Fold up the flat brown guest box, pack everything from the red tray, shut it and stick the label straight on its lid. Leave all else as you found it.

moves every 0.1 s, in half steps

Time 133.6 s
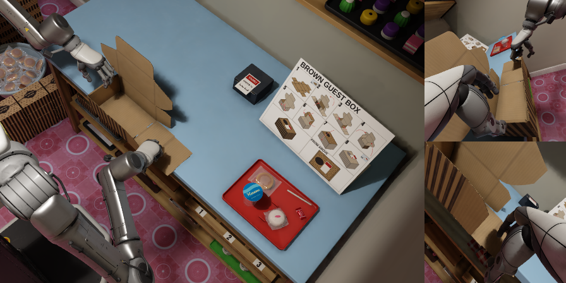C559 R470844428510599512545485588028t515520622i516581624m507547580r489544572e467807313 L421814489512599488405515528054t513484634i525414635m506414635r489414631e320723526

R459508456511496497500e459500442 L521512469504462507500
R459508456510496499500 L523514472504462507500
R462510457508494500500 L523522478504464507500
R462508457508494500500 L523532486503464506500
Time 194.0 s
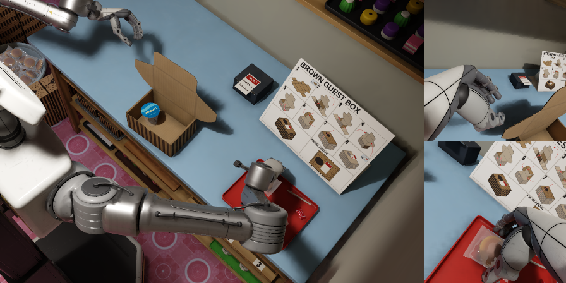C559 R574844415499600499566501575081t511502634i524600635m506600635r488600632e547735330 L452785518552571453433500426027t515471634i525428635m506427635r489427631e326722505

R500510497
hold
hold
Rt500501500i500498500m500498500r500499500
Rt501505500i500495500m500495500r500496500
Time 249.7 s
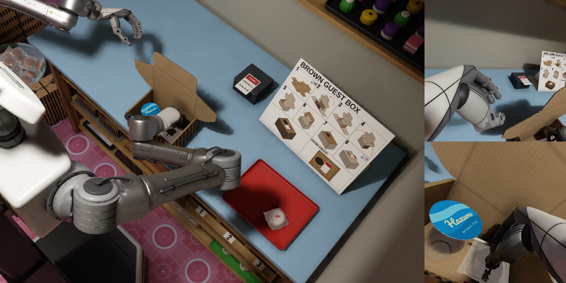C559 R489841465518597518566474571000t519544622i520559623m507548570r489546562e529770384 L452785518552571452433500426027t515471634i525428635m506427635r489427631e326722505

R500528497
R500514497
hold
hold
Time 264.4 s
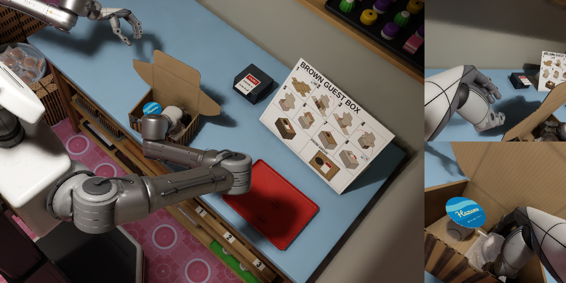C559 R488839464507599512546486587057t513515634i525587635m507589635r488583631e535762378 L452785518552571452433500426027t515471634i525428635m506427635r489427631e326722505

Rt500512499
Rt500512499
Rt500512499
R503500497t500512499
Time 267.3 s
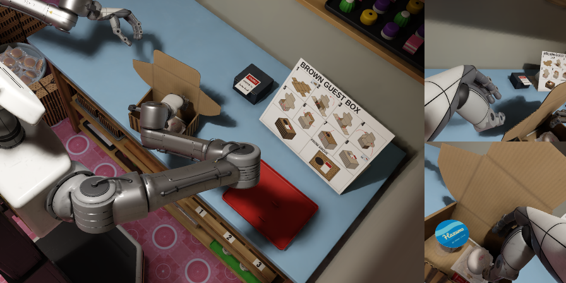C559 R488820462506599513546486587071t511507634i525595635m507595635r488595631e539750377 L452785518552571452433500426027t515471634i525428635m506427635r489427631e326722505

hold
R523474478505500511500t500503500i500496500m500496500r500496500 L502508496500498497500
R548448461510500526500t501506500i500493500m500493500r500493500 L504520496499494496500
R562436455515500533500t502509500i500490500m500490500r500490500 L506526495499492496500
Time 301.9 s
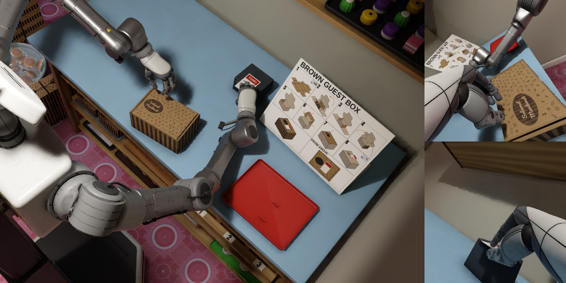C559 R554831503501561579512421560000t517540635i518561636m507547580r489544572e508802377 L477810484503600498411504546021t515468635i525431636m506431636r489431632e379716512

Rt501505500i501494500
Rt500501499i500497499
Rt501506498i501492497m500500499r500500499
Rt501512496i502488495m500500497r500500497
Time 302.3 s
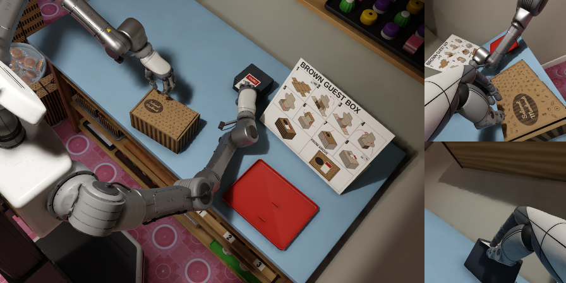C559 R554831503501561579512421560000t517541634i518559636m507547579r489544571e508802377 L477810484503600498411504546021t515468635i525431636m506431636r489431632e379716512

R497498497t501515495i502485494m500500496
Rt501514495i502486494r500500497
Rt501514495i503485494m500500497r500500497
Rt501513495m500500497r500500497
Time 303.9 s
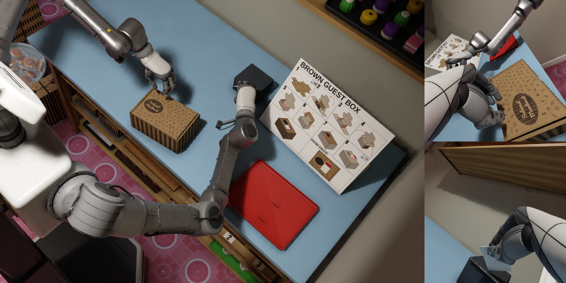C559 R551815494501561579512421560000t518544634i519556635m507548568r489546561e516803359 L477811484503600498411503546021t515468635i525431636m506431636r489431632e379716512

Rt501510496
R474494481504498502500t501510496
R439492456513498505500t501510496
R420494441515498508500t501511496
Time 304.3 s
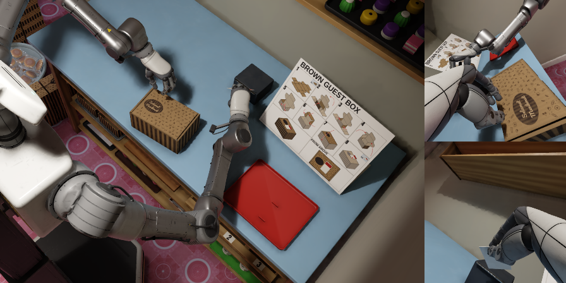C559 R543814488499557582513418556000t518544633i519556635m507548568r489546561e513807353 L477811484503600498411503546021t515468635i525431636m506431636r489431632e379716512

R413494439515498508500t501511496
R411496443517496506500t501511496
R410496448517496506500t501511496
R408496449518496508500t501511496
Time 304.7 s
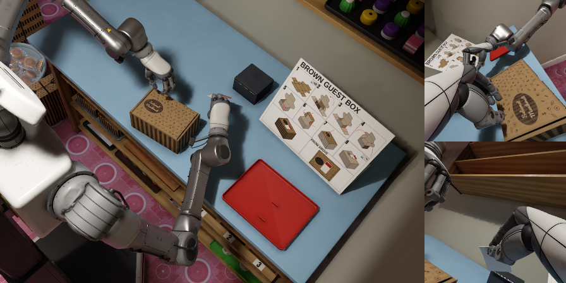C559 R524813477495547588516413547000t518544633i519556635m507548568r489546561e499819341 L477811484503600498411503546021t515468635i525431636m506431636r489431632e379716512

R410494448518496508500t501511496
R411494446517496509500t501511496e408540463
R410494445515496508500t501511496
R413494445517496506500t501511496
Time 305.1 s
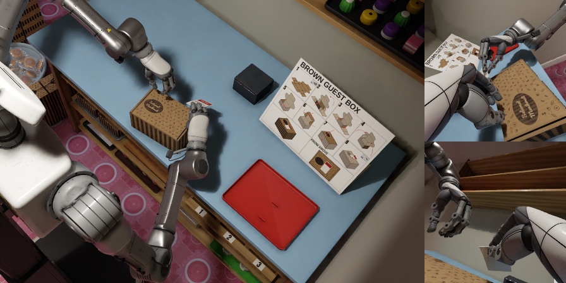C559 R505811465491537593520410538000t518544633i519556635m507548568r489546561e479828331 L477811484503600498411503546021t515468635i525431636m506431636r489431632e379716512

R414496446517496506500t501511496
R418500456514496506500t501511496
R422502472511496506500t501511496
R432506492510496507500t501511496
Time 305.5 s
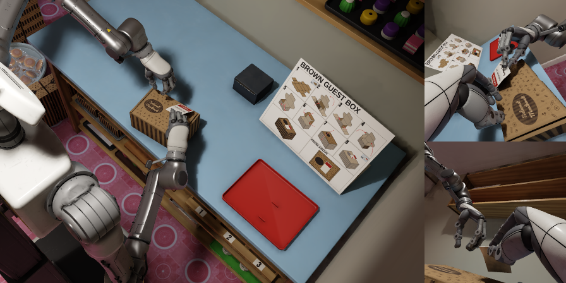C559 R488811458488528595523407530000t518544633i519556635m507548568r489546561e461831324 L477810484503600498411503546021t515468635i525431636m506431636r489431632e379716512

R446510510508498506500
R467508512
R486502505501498501500
hold
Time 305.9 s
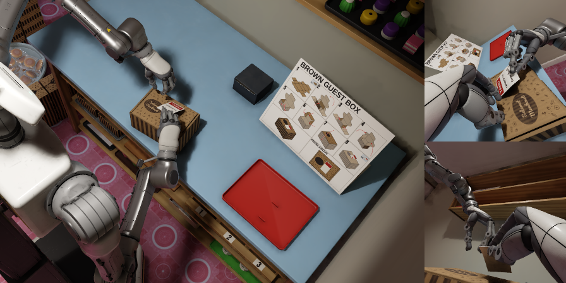C559 R482812460486525596525407527000t518544633i519556635m507548568r489546561e453832326 L477811484503600498411503546021t515468635i525431636m506431636r489431632e379716512

hold
hold
hold
hold
R501500499
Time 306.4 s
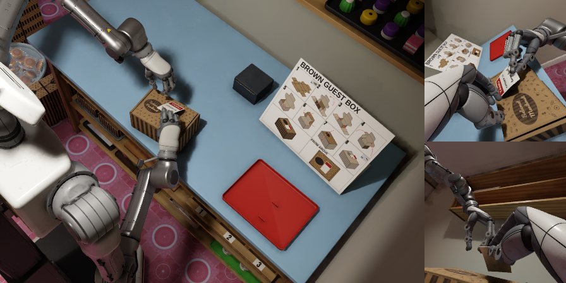C559 R482812460486525596525407527000t518544633i519556635m507548568r489546561e453832326 L477811484503600498411503546021t515468635i525431636m506431636r489431632e379716512

hold
hold
R502502496501494507500
R502506493502490517500
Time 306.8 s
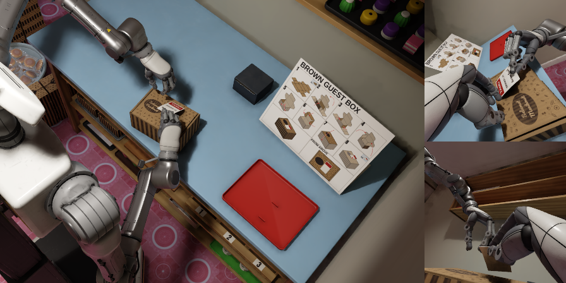C559 R483813460483524596528408528000t518544633i519556635m507548568r489546561e454832326 L477811484503600498411503546021t515468635i525431636m506431636r489431632e379716512

R503508492501490518500
R502508493498492516500
R500508494497496511500
R500508497494498508500
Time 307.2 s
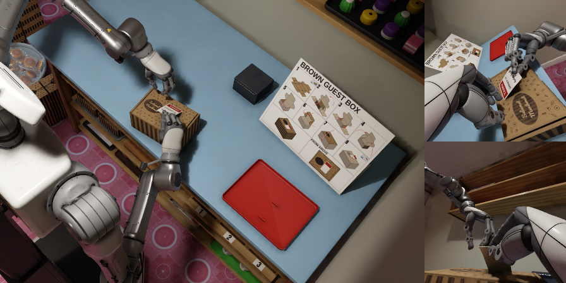C559 R483815459476523594536412530000t518544633i519556635m507548568r489546561e457831325 L477811484503600498411503546021t515468635i525431636m506431636r489431632e379716512

R497506497487500509500
R497506494481500512500
R496508493477500513500
R497508494475500515500 L506498492
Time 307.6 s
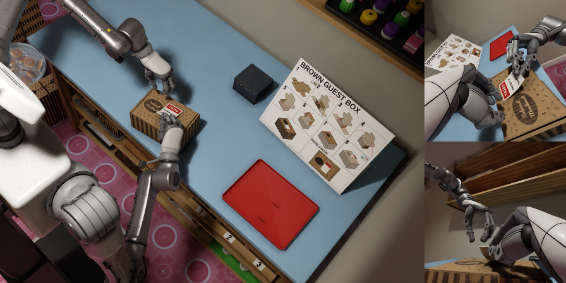C559 R482817458473534590544421543000t518544633i519556635m507548568r489546561e461831321 L477811484503600498411503546021t515468635i525431636m506431636r489431632e379716512

R499510496477500513500 L540502479500498500500
R500512497481500512500 L571508461500496500500
R503514497484500509500 L561528448500496500500
R501514499487500507500 L533544442501496499500
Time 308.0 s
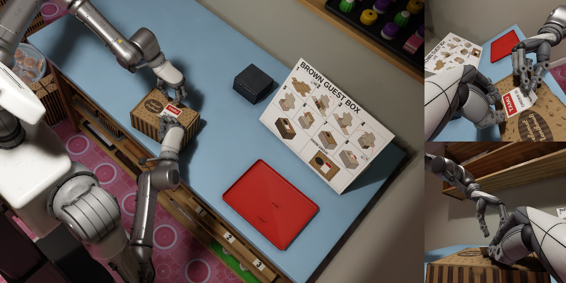C559 R482821458469543585550432553000t518544633i519556635m507548568r489546561e468829318 L488815476502600498410502544021t515468635i525431636m506431636r489431632e390721510

R499506499493500504500 L507546458
L494542479
L493534493
L496526496
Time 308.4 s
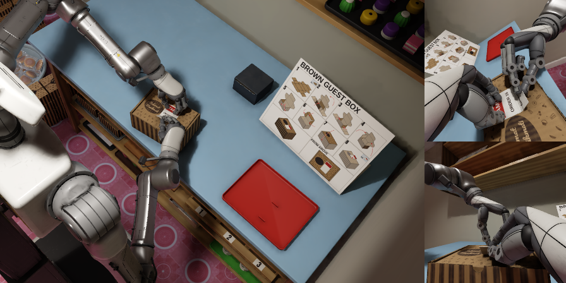C559 R482821458469544584551433554000t518544633i519556635m507548568r489546561e469829318 L488823471503600499410503543021t515468635i525431636m506431636r489431632e391733511

R499500499
L497510497t500499500
hold
hold
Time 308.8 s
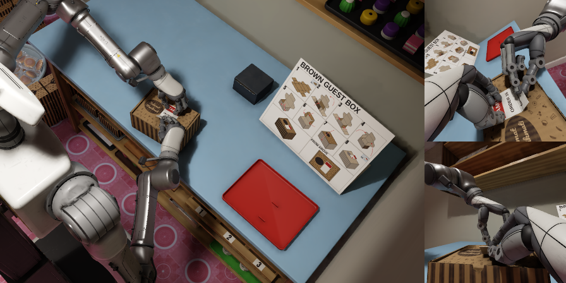C559 R482822457469544584551433554000t518544633i519556635m507548568r489546561e469829318 L488823471503600499410503544021t515468634i525431636m506431636r489431632e391734511

hold
Rt501508497i501490496 Lt500498500
Rt500503499i500497499
Rt500499500i500501500
hold
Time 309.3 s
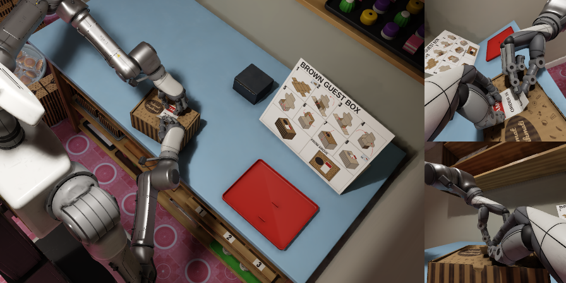C559 R482822457469544584551433554000t517544633i518557635m507548568r489546561e469829318 L488823471503600499410503544021t515468635i525431636m506431636r489431632e391734511

Rt500499500i500501500 Lt500498499
Rt500499500i500501500
Rt500496500i500503500
Rt499492500i499507500m500499503r500499503
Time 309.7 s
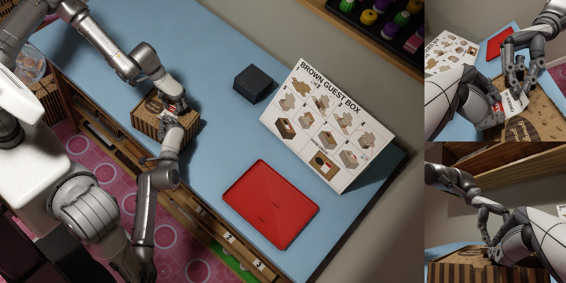C559 R482822457469544584551433554000t517541633i518559635m507548568r489546561e469829318 L488823471503600499410503544021t515469634i525431636m506431635r489431632e391734511

Rt499491500i499507500m500497505r500498506 Lt501497500
Rt499491501m500499507r500497507
Rt499494501m500500504r500499506
R499496499t499495501i499501500m500500503r500500504 Lt501496500
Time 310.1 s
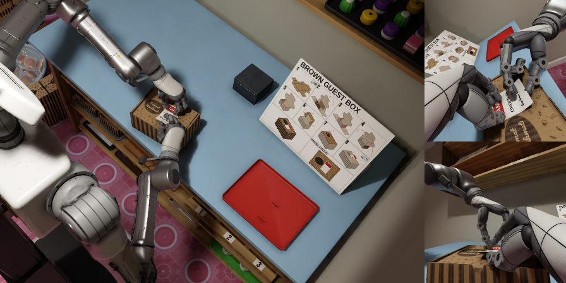C559 R482822458469544584551433554006t516533634i517565635m507547575r489544569e469829318 L488823471503600499410503544021t515468634i525431636m506431635r489431632e391734511

R499494499m500500502r500500503
R497494497m500500502
R495494494t500499501m500500502
R492496491m500500502
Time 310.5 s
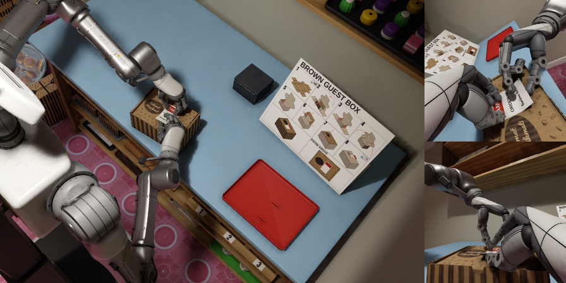C559 R482821457469544584551433554008t515531635i517565635m507546577r489543571e469829318 L488823471502600499410503544020t516468634i525431636m506431635r489431632e391734511

R492498488t500501500m500500502 L499510499
R491498487t500501500m500500502
R489496486m500501502
R489496483t500501500
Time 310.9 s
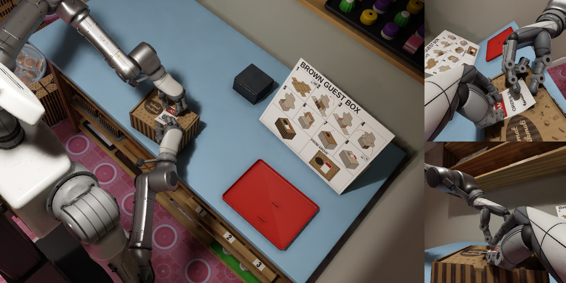C559 R480821455469544584551433554007t516533635i517565635m507547580r489543571e468829316 L488823471503600499410503543017t516465634i525431636m506431635r489431632e391734511

R491494476t500501500
R494484453t500502500 Lt500501500
R497466426 L497508500t500502500
R511456415 L497500497
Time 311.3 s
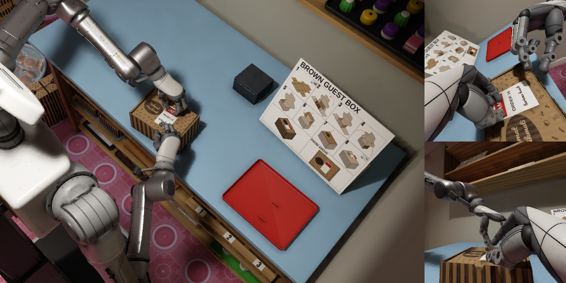C559 R479816443469545584551433554005t516535635i517565635m507547580r489543571e467826306 L488823471503600499410503544017t516465634i525431636m506431635r489431632e391734511

R525454422 L493490490t499503501
R520468454 L484486474
R506486483 L474488461
L469496458
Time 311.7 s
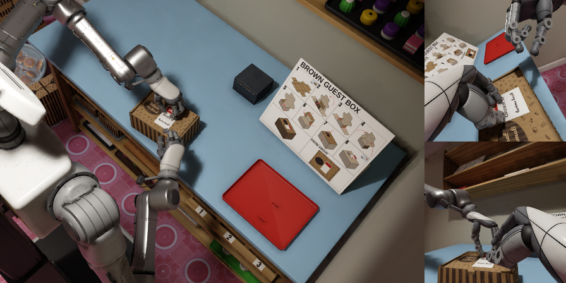C559 R483811435469544584551433554005t516535635i517565635m507547580r489543571e472821295 L485821465503600499410503543020t516468635i525431636m506431636r489431632e388736511

L472504461
L482514473
L493518487
L499514496
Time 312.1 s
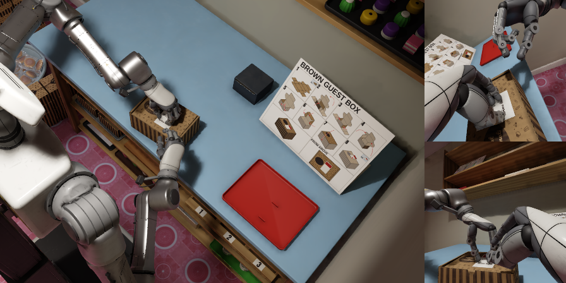C559 R483811435469544584551433554005t516535635i517565635m507547580r489543571e472821295 L482823461503600499410503543021t515468635i525431636m506431636r489431632e385742511

L499510499
hold
hold
hold
R509490495t500499499i500502500 L497498500i500499500m500499500r500498500
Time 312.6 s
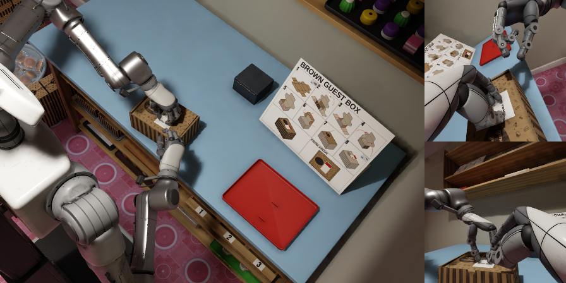C559 R483811435469544584551433554005t516535635i517565635m507547580r489543571e472821295 L482823461503600499410503544021t515468635i525431636m506431636r489431632e386742511

R517480489t499495499i499506500 L496482501t499504500i500495500m500495500r500495500e497478503
R519474485t499492499i500509500 L494446508t499509499i500492500m500492500r500492500
R516474485t498490500i499511500 L484416518t498511500i500490500m500490500r500490500
R516474485t498489500i500511500 L462414527t498511500i500489500m500490500r500489500
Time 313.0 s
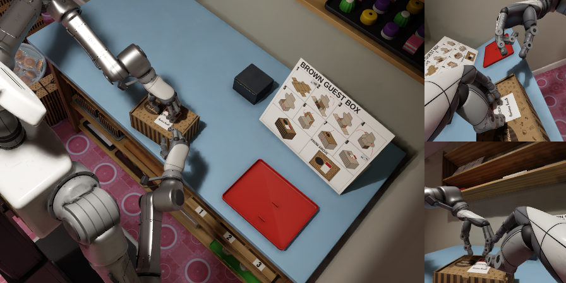C559 R487806433469544584551433554017t515527634i516574635m507547580r489543571e477819293 L481814463503600499410503543036t514475634i525423636m506423636r489423632e383732512

R517474486t498489500i500511500 L442424535t498510500i500489500m500489500r500489500
R517476489t498489500i500511500 L435434539t499508500i500491500m500491500r500491499
R517476489 L438440536i500495500
R517476486 L447446531
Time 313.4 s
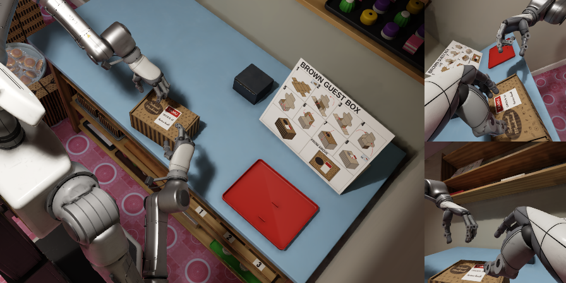C559 R491801430469544584551433554037t513514634i516588635m507547580r489543571e482815291 L468799471504600499410504543058t513486634i525412636m506412636r489411631e368716513

R519476485 L454454527
R519476485 L463462521e464448488
R517478486 L471472516e478458488
R510486493 L483482508e490478493
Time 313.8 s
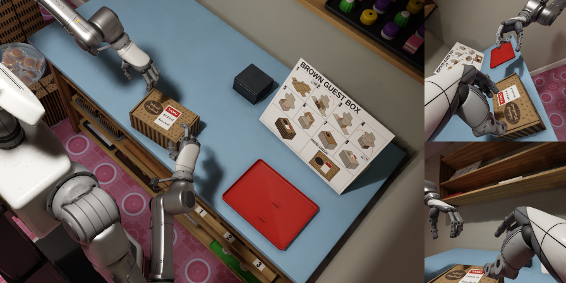C559 R495796427469544584551433554039t512513634i516589635m507547580r489543571e487811288 L460791476504600499410504544059t512486634i525411636m506411636r489410631e359705510

R503494497
L499498499
hold
hold
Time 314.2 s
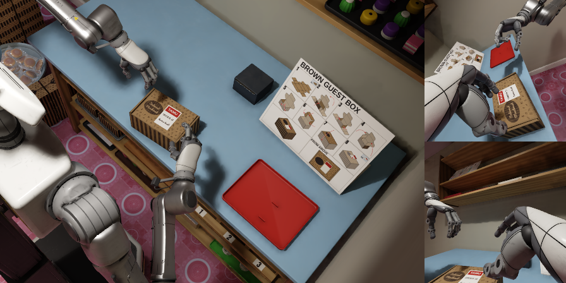C559 R495796427469544584551433554039t512513634i516589635m507547580r489543571e487811288 L459790476503600499410503543059t512486634i525411636m506411636r489410631e358705510

hold
hold
hold
hold
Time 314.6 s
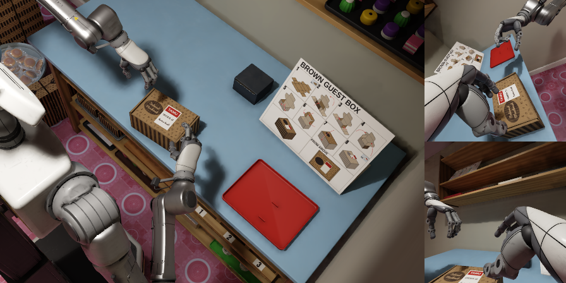C559 R495796427469544584551433554039t512513634i516589635m507547580r489543571e487811288 L459790476503600499410503543059t512486634i525411636m506411636r489410631e358705510

hold
hold
hold
hold
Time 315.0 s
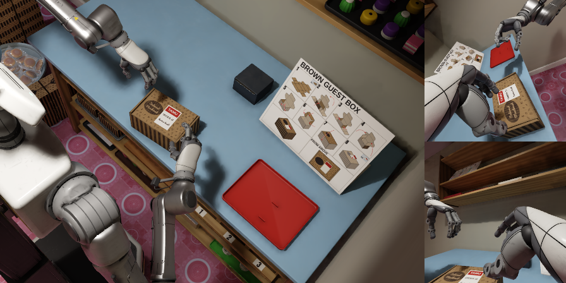C559 R495796427469544584551433554039t512513634i516589635m507547580r489543571e487811288 L459790476503600499410503543059t512486634i525411636m506411636r489410631e358705510

done
